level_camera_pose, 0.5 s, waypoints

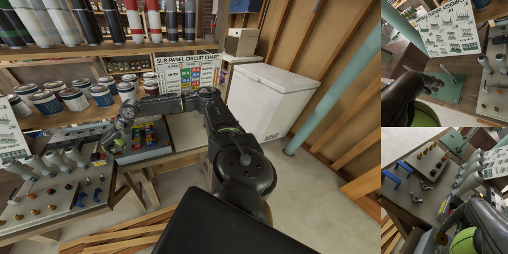R -319 449 358, -1 100 -1, -95 -1 -31, 9, tips 13 31 125, 17 64 125, 7 45 70, -10 42 62, -22 41 56. L -549 214 60, 0 100 0, 88 0 -48, 96, tips 15 12 123, 21 -106 124, 4 -106 125, -13 -107 122, -28 -104 102. Base. Head -61 40. Camera 1360, 0 64 77, 100 0 0
R420612339499600499405499469009t500500500i500500500m500500500r500500500l500500500 L363554265500600500588500452096t500500500i500500500m500500500r500500500l500500500 B500500500 E500500

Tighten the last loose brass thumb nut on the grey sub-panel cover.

R420612339500600499405499469015t498496500i503504500
